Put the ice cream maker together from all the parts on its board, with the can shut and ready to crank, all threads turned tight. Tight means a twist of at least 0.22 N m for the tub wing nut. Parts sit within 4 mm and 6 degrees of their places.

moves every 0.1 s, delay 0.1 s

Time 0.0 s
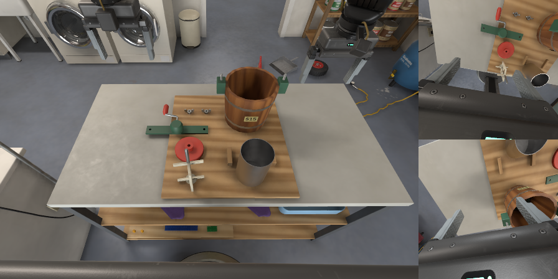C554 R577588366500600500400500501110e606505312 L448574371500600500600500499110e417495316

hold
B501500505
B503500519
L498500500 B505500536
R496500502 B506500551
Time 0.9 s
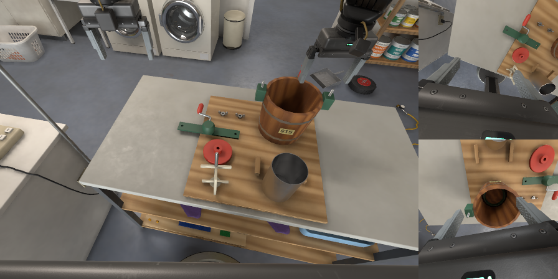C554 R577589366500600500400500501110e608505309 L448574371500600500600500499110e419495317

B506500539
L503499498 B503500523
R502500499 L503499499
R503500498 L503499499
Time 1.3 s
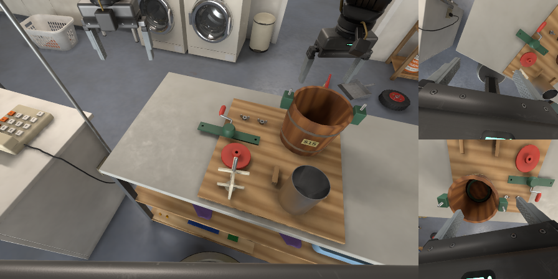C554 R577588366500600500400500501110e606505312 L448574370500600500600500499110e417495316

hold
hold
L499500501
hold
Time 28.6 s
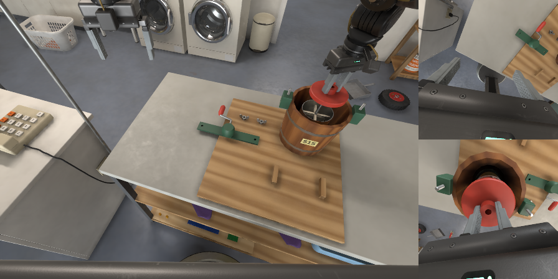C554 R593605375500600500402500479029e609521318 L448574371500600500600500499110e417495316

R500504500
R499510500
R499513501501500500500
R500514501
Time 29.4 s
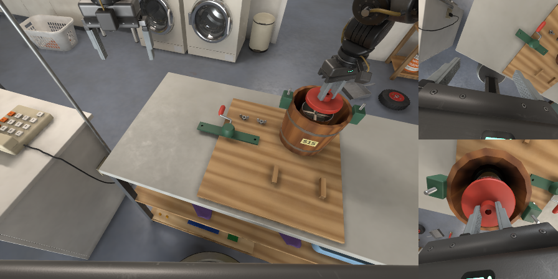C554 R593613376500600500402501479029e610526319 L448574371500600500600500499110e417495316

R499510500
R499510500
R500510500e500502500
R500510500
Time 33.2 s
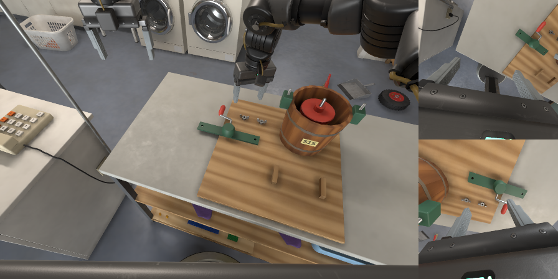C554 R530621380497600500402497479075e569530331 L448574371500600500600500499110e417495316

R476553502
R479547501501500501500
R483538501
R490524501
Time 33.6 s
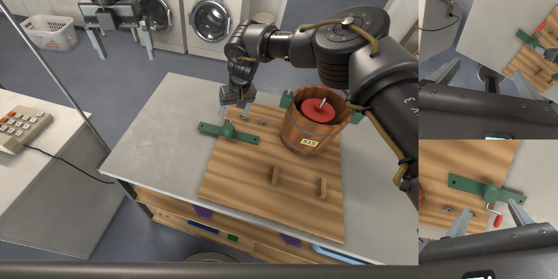C554 R521641380496600501402496479078e558546333 L448574371500600500600500499110e417495316

R496510500
R499502500501500500503
hold
hold
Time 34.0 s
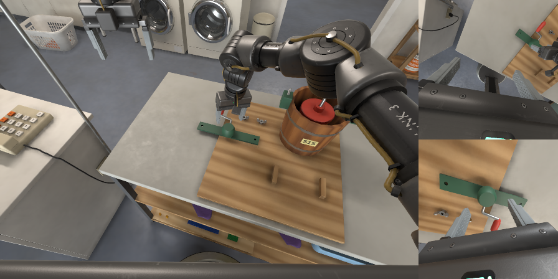C554 R519646380496600502402496479080e555551333 L448574371500600500600500499110e417495316

hold
hold
R501511500499500499500
R501523500
R500531500499500498500
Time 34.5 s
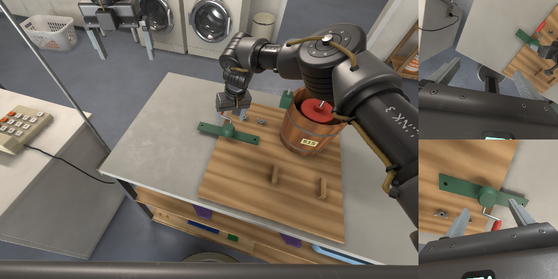C554 R519649380496600501402496479081e554552333 L448574371500600500600500499110e417495316

R500531501499500497500
R500530500
R500526499500500498500
R501516500
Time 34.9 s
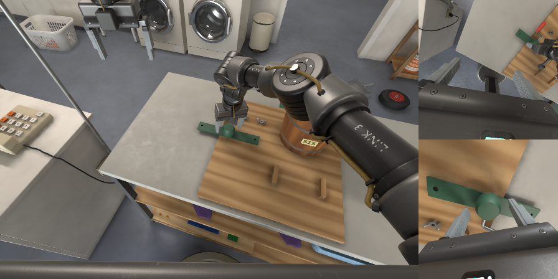C554 R519661380499600499402499479081e545564330 L448574371500600500600500499110e417495316

hold
hold
R499500500500500500460
R500500500500500500460
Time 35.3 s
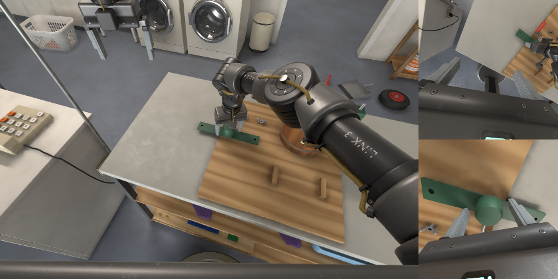C554 R519664381500600500402500479081e542568328 L448574371500600500600500499110e417495316

R500500499500500500460
R500499500500500500460
R500499500500500500460
R500500500500500500490
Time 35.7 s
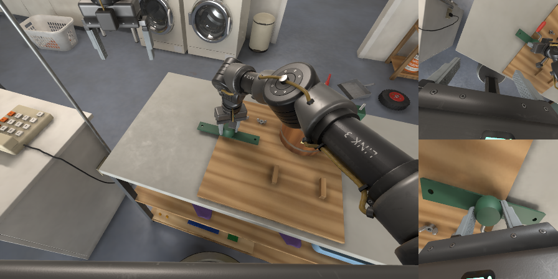C554 R519664380500600499402500479051e542568328 L448574371500600500600500499110e417495316

R500500500500501500490
R500500500500500500490
hold
R500500500500500500500
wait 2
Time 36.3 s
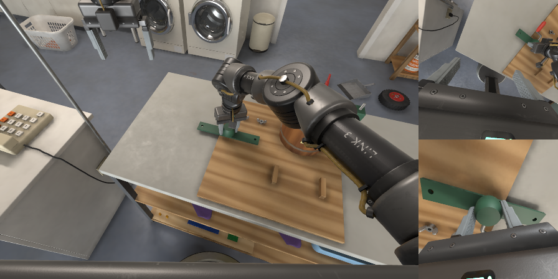C554 R519664381500600500402500479051e542568328 L448574371500600500600500499110e417495316

hold
hold
R501485500500499500500
R503470500500496500500
R507456501500484500500
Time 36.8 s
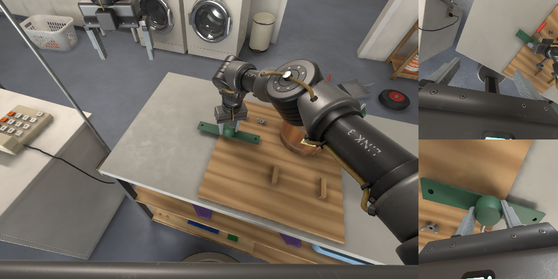C554 R519661380500600499402500478051e543566328 L448574371500600500600500499110e417495316

R511450499500471500500
R514448498500463500500
R515448498500462500500
R515449498500462500500
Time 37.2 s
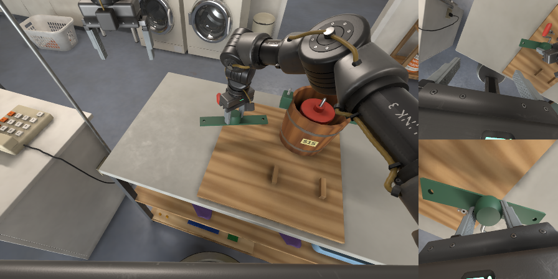C554 R524642380500600500419500441051e554549332 L448574371500600500600500499110e417495316

R515448499500462500500
R515448499500462500500
R515448499500461500500e515461493
R515449498500462500500e514465492
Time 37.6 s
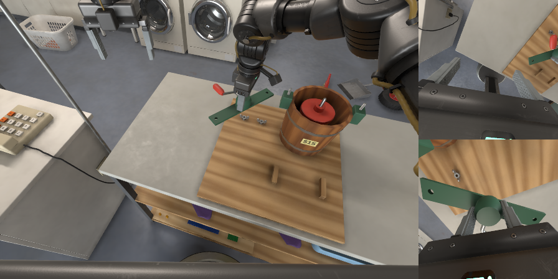C554 R530621380500600500462500408051e562530331 L448574371500600500600500499110e417495316

R516451498500462500500e513467491
R520455499500462500500e514468490
R524462498500462500500e517474491
R529469498500462500500e522478490
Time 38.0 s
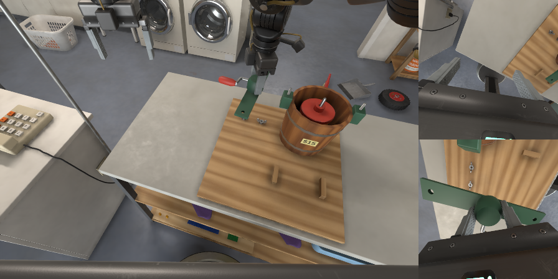C554 R537603379501600500515500401051e568517328 L448574371500600500600500499110e417495316

R535476497500462500500e526483491
R541484497500463500500e530488491
R545490496499463500500e533493491
R549494496500462500500e534495491
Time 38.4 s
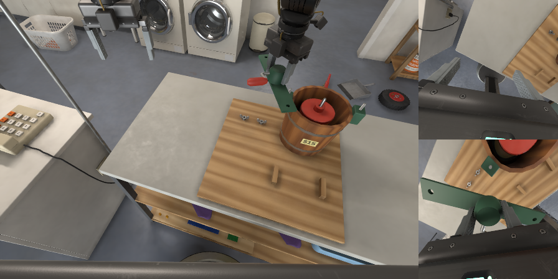C554 R552595378501600500564500423051e578510324 L448574371500600500600500499110e417495316

R550497496500462500500e535499491
R551498496500462500500e533500490
R551498496500462500500e531501490
R551498496500462500500e530502490
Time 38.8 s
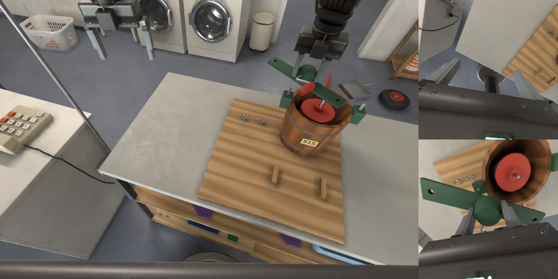C554 R573594377500600500595500468051e592509320 L448574371500600500600500499110e416495316

R548498496500464500500e526503491
R539499496500470500500
R528499497500479500500
R514498498500489499500
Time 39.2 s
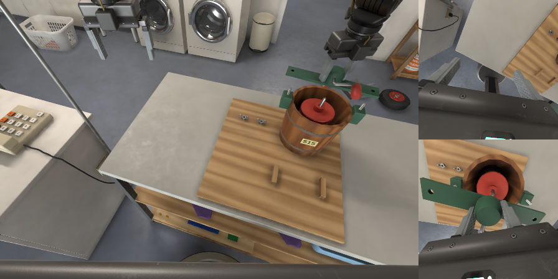C554 R591595375500600500599500514051e603510316 L448574371500600500600500499110e416495316

R504497499500496499500
hold
hold
hold
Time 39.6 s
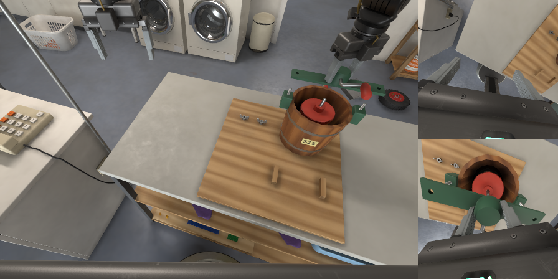C554 R593594375501600500598499521051e605509315 L448574371500600500600500499110e417495316

hold
hold
hold
R499497499
hold
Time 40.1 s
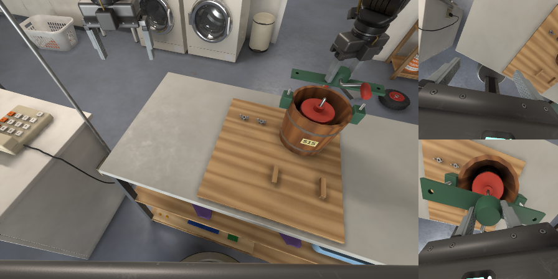C554 R593594375501600500598499521051e605509315 L448574371500600500600500499110e417495316

hold
R500498499
hold
R500505499
R499517499e506515504
R499525500e508523506
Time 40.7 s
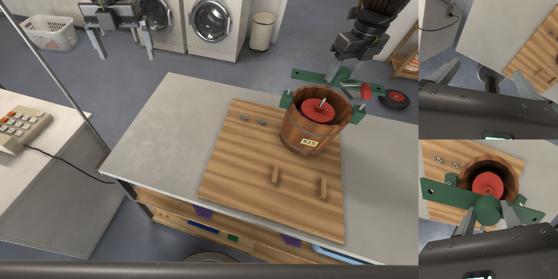C554 R593595375501600500598499521051e605510315 L448574371500600500600500499110e417495316

R500527500
R500523500
R500517499
R499511499
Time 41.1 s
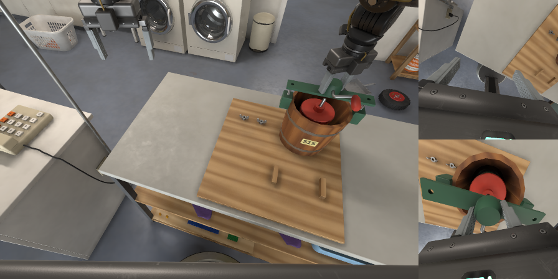C554 R593606375501600500598499521051e607518317 L448574371500600500600500499110e416495316

R499509498
R499510499
R500511500
R500508500e502510502
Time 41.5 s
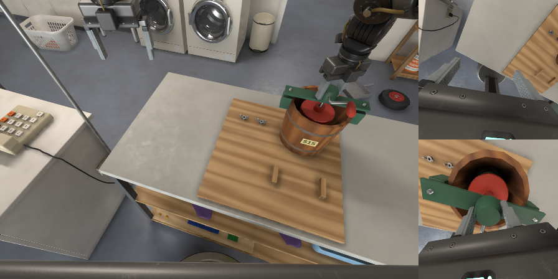C554 R593611375501600500598499521051e608522318 L448574371500600500600500499110e417495316

Re502507501
hold
hold
hold
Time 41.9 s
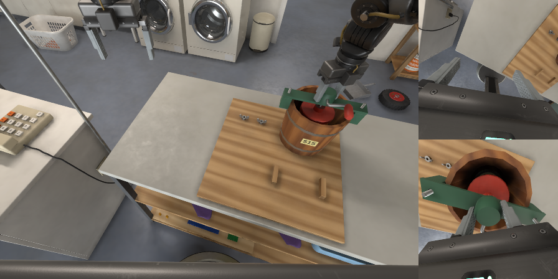C554 R593614376500600500598500521051e609524319 L448574371500600500600500499110e417495316

R500501499500500500519
hold
hold
hold
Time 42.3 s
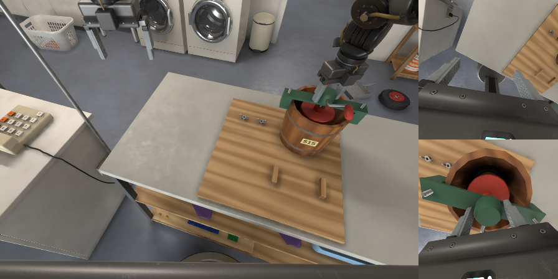C554 R593614375500600500598500521069e609524319 L448574371500600500600500499110e417495316

R500498500
R500489500
R500479500
R499470500
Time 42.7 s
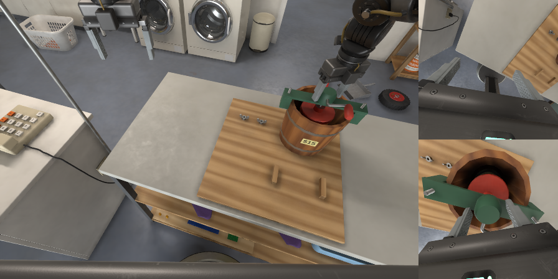C554 R593611375500600500598500521070e609523318 L448574371500600500600500499110e417495316

R499465499
R499469499
R500476500
R501488500
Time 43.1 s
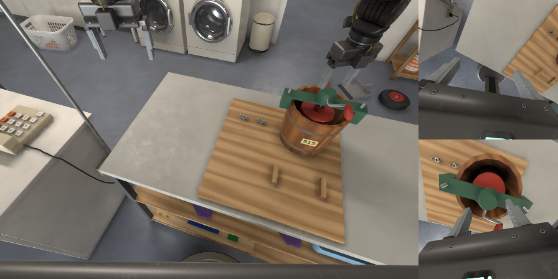C554 R593599375500600501598500521070e608516317 L448574371500600500600500499110e417495316

R501496500
hold
hold
hold
B500500505
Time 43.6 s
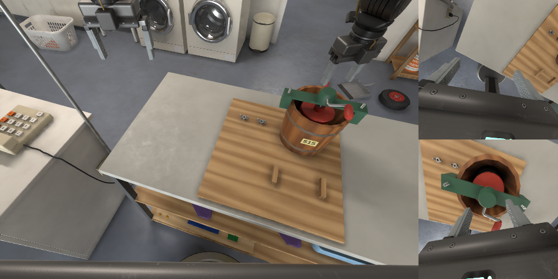C554 R593597375500600500598500521070e607515316 L448574371500600500600500499110e417495316

B500500518
R498500501 B500500535
R496499501 L497500500 B500500550
L495501500 B500500558
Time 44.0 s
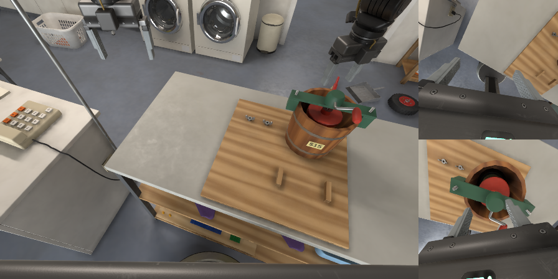C554 R593597376500600500598500521070e606515316 L448573371499600500600501499110e416495316

B500500561
R499499500 B500500556
R501500499 B500500544
B500500527
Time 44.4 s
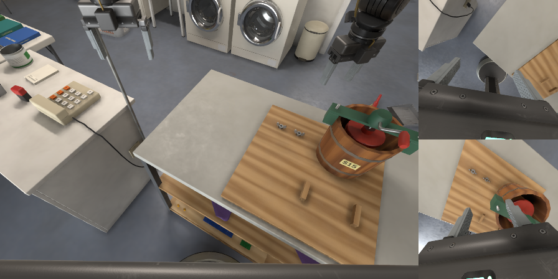C554 R593596376501600500598499521070e608515316 L448574371500600500600500499110e417495316

R504501499
R504500499 L504499500
R503500499
hold
